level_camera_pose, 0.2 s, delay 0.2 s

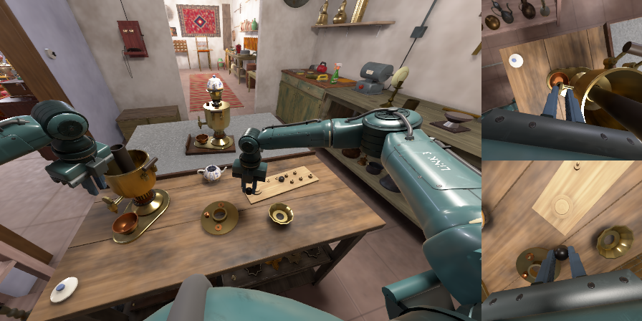R 31 451 403, 0 100 0, 97 0 -23, 25. L -396 332 303, -24 97 6, 21 0 98, 15. Base. Head -14 38. Camera 551, 0 62 79, 100 0 0
R508613351500600500597500477025 L401583326476597506521500598015 B500500500 E500500

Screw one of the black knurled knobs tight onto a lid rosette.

R490614335500600500598500521000
